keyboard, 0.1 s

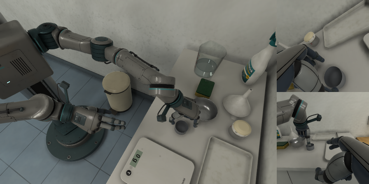R -121 519 275, 59 68 45, 73 -19 -66, 74, tips 15 34 121, 24 124 108, 4 121 118, -8 26 68, -18 29 65. L 160 573 264, 0 100 1, -99 0 17, 40, tips 21 -4 122, 21 -89 123, 5 -29 74, -8 -27 68, -18 -29 64. Camera 626, -3 81 59, 100 4 0

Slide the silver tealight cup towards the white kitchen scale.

R> x1 L> x1
